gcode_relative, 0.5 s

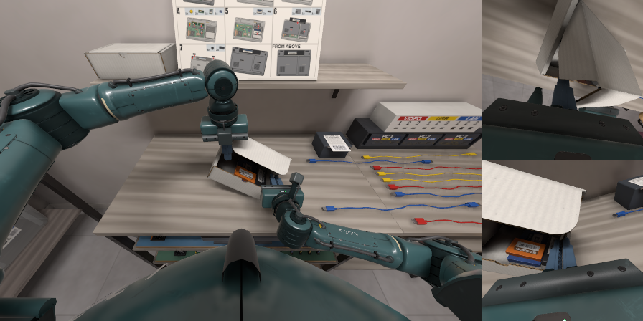R 451 -110 895, 94 2 -33, 1 -100 -2, 5. L 454 40 996, 3 -1 -100, 7 -100 1, 0. Base. Head 0 45. Camera 111 0 1317, 71 0 -71, 0 -100 0

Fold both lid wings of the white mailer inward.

T1 G91 G1 X0.0 Y0.0 Z0.0 A0.0 B0.0 C0.0 S0.4
T2 G91 G1 X-9.4 Y18.1 Z-25.0 A-10.3 B1.6 C4.6 S0.0
